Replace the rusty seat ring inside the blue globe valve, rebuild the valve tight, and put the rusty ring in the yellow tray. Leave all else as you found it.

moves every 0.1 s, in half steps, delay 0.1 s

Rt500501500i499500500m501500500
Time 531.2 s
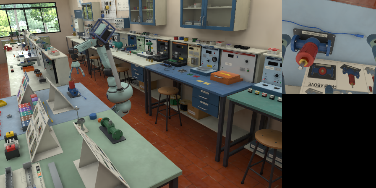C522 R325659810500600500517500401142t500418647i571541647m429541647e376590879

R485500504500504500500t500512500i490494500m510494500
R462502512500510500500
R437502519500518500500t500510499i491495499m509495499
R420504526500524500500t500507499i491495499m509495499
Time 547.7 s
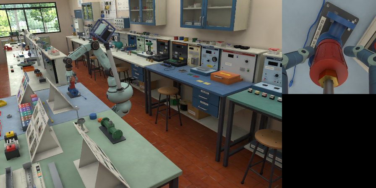C522 R303684817500600500406500467062t500461646i534520646m466520646e364595872

R500500500500610500500
R500500500500612500500
R500500500500610500500
R500500500500610500500
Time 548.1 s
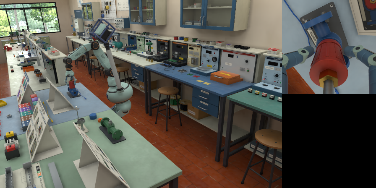C522 R303684817501600500413501548062t500461646i534520646m466520646e364595872

R500500500500610500500
R500500500500612500500
R500500500502612499500
R500500500502610499500
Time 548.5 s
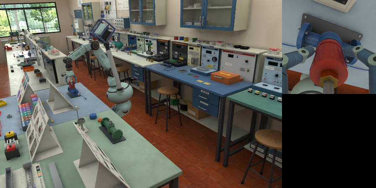C522 R303684817500600499477501597062t500461646i534520646m466520646e364595872

R500500500500610500500
R502500499501606502500
R502500499501568502500
R500500500500526500500
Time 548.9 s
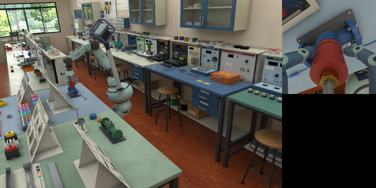C522 R304685817500600500552500585062t500461646i534520646m466520646e364595872

hold
Rt500504500i496498500m504498500
R500500500500500500500t500505500
Rt500505500i496498500m504497500
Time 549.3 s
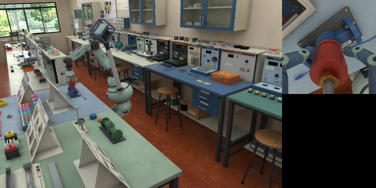C522 R303685817500600500556500583058t500463646i532519646m468519646e364595872

Rt500505500i496497500m504497500
Rt500500501i496497500m504498500
Rt500501500i499499500m501500500
Rt500510497i489493496m512493496
Rt500520493i477487490m523487490
R500500500500494500500t500524490i472484486m528484486
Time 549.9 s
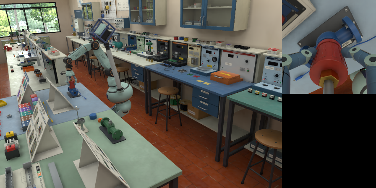C522 R303685817500600500556500583050t500467647i528516646m471516646e364595872

R500498500500458500500t500522491i474485487m526485487
R500498500500416500500t500520492i476486488m525485488
R500498500500394500500t500519493i477486489m524486489
R500498500500388500500
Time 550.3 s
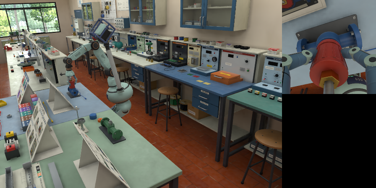C522 R303685817500600500508500600048t500468646i527516646m472516646e364595872

R500498500500388500500t500518493i478486490m524487489
R500498500498388501500
R500498500498388501500
R500498500500388500500
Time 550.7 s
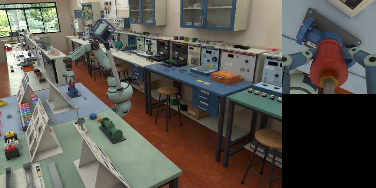C522 R303685817500600500439500579048t500468646i527516646m472516646e364595872

R500498500500390500500
R500498500500390500500
R500498500500390500500
R500498500499388498500
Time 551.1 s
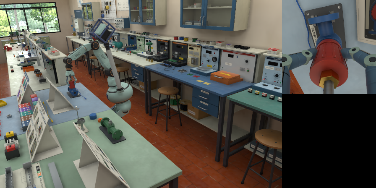C522 R303684817500600500400500507048t500468646i527516646m472516646e364595872

R500498500499390498500
R500498500500390500500
R500498500500388500500
R500498500500388500500
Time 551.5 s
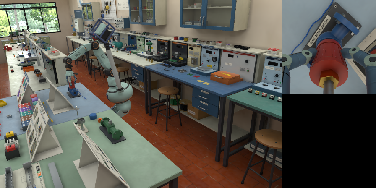C522 R303684817500600501436500423048t500468646i528516646m472516646e364595872

R500498500500390500500
R500498500500388500500
R500498500499388498500
R500498500500390500500
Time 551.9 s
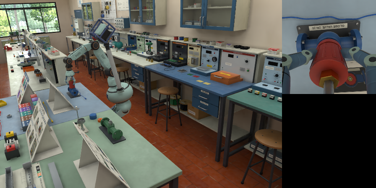C522 R303684817500600500503500400048t500468646i528516646m472516646e364595872

R500498500500390500500
R500498500500388500500
R500498500500388500500
R500498500500390500500
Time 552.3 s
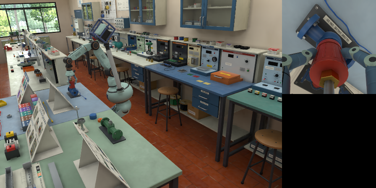C522 R303684817500600500576500435048t500468646i528516646m472516646e364595872

R500498500500388500500
R500498500500390500500
R500498500500388500500
R500498500500392500500
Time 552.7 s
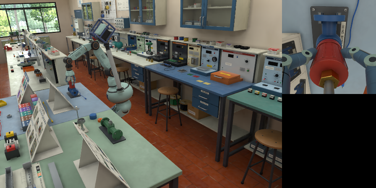C522 R303684817500600500599500514048t500468646i528516646m472516646e365595872

R500498500500432500500
R500498500500474500500
hold
hold
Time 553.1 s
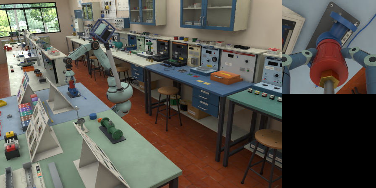C522 R303684817500600500585500552048t500468646i528516646m472516646e364595872

hold
hold
Rm523486489
hold
R500496500
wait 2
Rt500510497i487493495m513492495
Rt500501500i499499500m501499500
Rt500498500i502501500m498501500
Rt500496500i503502500m497502500
Rt500496500i503502500m497502500
Rt500497500
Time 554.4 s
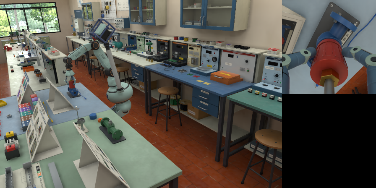C522 R303684817500600500585500552056t500464646i531518647m468518646e365595872

Rt500498500i502501500m498501500
Ri502501500
R500502500500520500500t500499500
R500502500500564500500
R500500500500598500500
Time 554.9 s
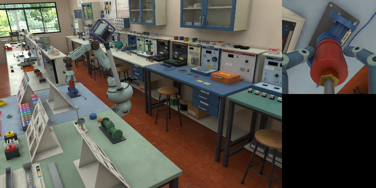C522 R303684817500600500588500547061t500462647i533519647m467519647e365595872

R500500500500608500500
R500500500500612500500
R500500500500612500500
R500500500500610500500
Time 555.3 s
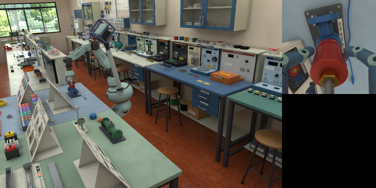C522 R303684817500600500596500471061t500461647i533519647m467519647e365595872

R500500500500610500500
R500500500500612500500
R500500500502610499500
R500500500502610499500
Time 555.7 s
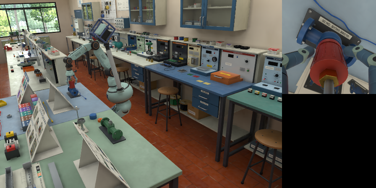C522 R303684817499600500543500410061t500461647i533519647m467519647e365595872

R500500500500612500500
R500500500500612500500
R500500500500610500500
R500500500500610500500
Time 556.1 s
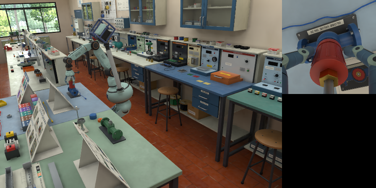C522 R303684817500600501461501408061t500461647i533519647m467519647e364595872

R500500500500612500500
R500500500500610500500
R500500500500610500500
R500500500500610500500
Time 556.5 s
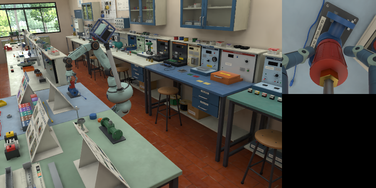C522 R303684817500600500406500467061t500461647i533519647m467519647e364595872

R500500500500610500500
R500500500500610500500
R500500500500610500500
R501500502500610500500
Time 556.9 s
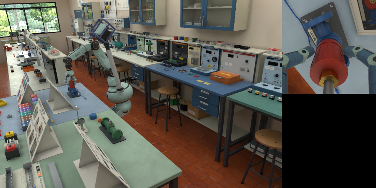C522 R303684817501600500418501557061t500461647i533519647m467519647e364595872

R501500502500612500500
R500500500500612500500
R499500498500610500500
R500500500502610499500
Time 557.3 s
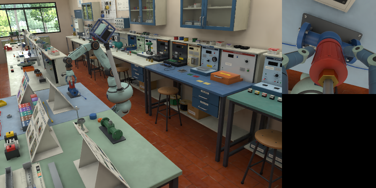C522 R303684817501600499477501597061t500461647i533519647m467519647e364595872

R500500500502610499500
R500500500501590502500
R502500499501546502500
R502500499500512500500
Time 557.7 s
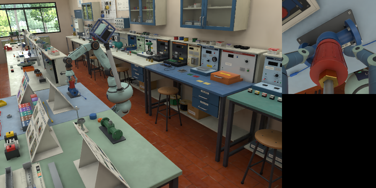C522 R303684817500600500552500586061t500461647i533519647m467519647e365595872

hold
R498500501500500500500t500505500i496497500m504498500
hold
Rt500505500i496498500m504498500
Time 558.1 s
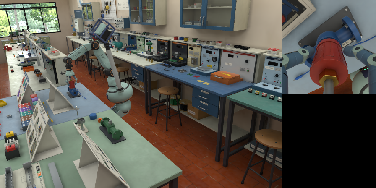C522 R304684817500600500556500583059t500463647i533519647m467519647e365595872

Rt500505500i496498500m504498500
Rt500499500i496498500m501499500
Rt500509497i489493496m511493496
Rt500519493i478487490m523487490
Rt500525490i471484485m529483485
R500498500500478500500t500523491i473485486m528484486
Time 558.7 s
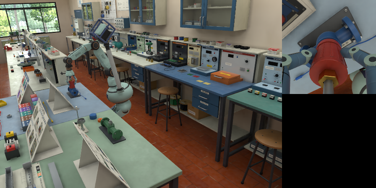C522 R303684817500600500556500583048t500468646i528516646m472517646e365595872

R500498500500436500500i474485487m526484487
R500498500500402500500t500521492i475485488
R502498499500390500500i476485488m525485488
R502498499500390500500t500520492
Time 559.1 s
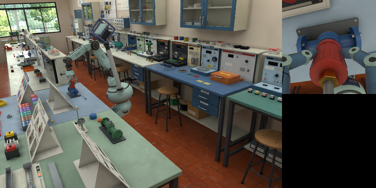C522 R303684817500600500497500600048t500468646i527516646m472516646e364595872

R500498500500388500500
R500498500500388500500i476486489
R500498500500390500500
R500498500499388498500
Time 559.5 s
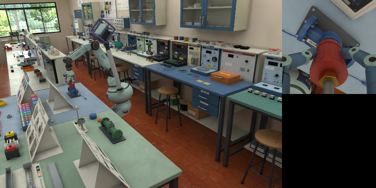C522 R303684817500600500431500572048t500468646i527516646m472516646e364595872

R500498500499388498500
R501498502498390501500
R501498502498390501500
R500498500500388500500
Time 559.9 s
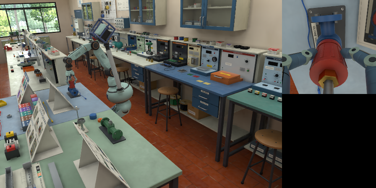C522 R303684817500600500400500497048t500468646i527516646m472516646e364595872

R500498500500388500500
R500498500500390500500
R500498500500388500500
R500498500500388500500
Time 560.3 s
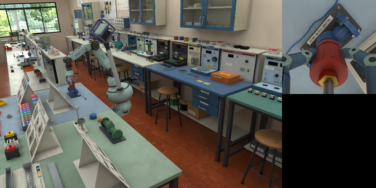C522 R304684817500600500435500424048t500468646i527516646m472516646e365595872

R500498500500388500500
R500498500500390500500
R500498500500388500500
R500498500500390500500
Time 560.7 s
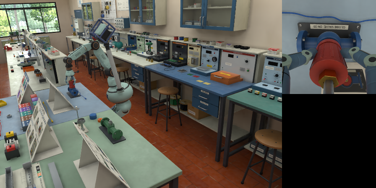C522 R304684817500600500524500403048t500468646i527516646m472516646e365595872

R500498500500390500500
R500498500500388500500
R500498500500388500500t500520493i477485489m524485489
R500498500500390500500
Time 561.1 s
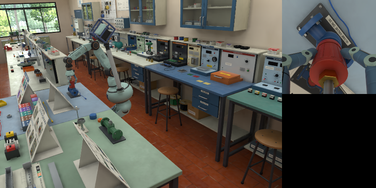C522 R304684817500600500583500444048t500468646i527516646m472516646e365595872

R500498500500390500500
R500498500500388500500
R500498500500388500500
R500498500500410500500
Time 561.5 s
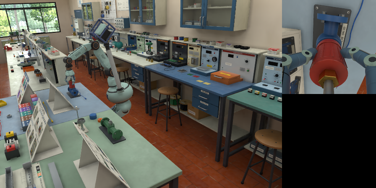C522 R303684817500600500597500524048t500468646i527516646m472516646e365595872

R500498500500454500500
hold
R500498500500498500500
hold
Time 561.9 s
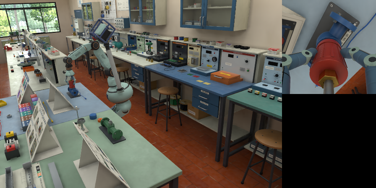C522 R303683817500600500585500552048t500468646i527516646m472516646e365595872

hold
Rt500511497i487492495m514491495
Rt500501500i499499500m501499500
Rt500498500i502501500m498501500
Rt500496500i503502500m497502500
Rt500496500i503502500m497502500
hold
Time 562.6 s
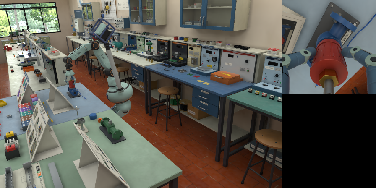C522 R303683817500600500585500552055t500464646i530517646m469518646e365595872

Ri503502500
Rt500499500m499501500
R500500500500522500500t500499500
R500500500500566500500
R500500500500598500500m499500500
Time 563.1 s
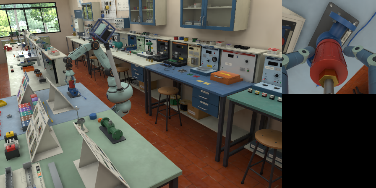C522 R303683817500600500588500547060t500462647i533519647m467519646e365595872

R500500500500608500500
R500500500500612500500
R500500500500612500500
R500500500500612500500
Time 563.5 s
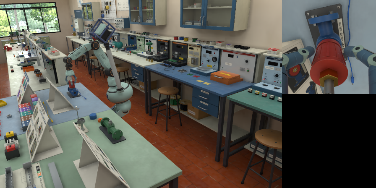C522 R303683817500600500596500471061t500462647i533520647m466519646e365595872

R500500500502610499500
R500500500502610499500
R499500498500610500500
R500500500500610500500
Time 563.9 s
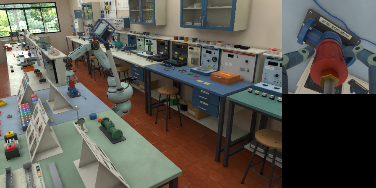C522 R303683817500600501543501410061t500462647i533520647m466519646e365595872

R500500500500610500500
R500500500500612500500
R500500500500612500500
R500500500500612500500
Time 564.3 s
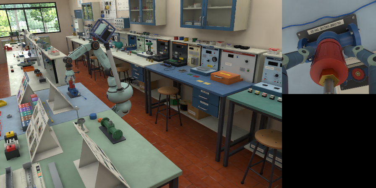C522 R303683817500600500462500408061t500462647i533520647m466519646e365595872

R500500500500612500500
R500500500500612500500
R500500500500610500500
R500500500500610500500
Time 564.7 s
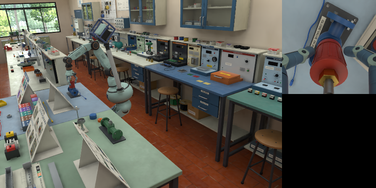C522 R303683817500600500406500467061t500462647i533520647m466519646e364595872

R500500500500610500500
R500500500500612500500
R500500500500610500500
R500500500500610500500
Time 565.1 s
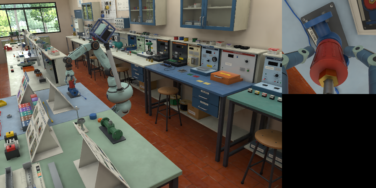C522 R303683817500600500412500548061t500462647i533520647m466519646e364595872

R500500500500612500500
R500500500500610500500
R500500500500612500500
R500500500502610499500
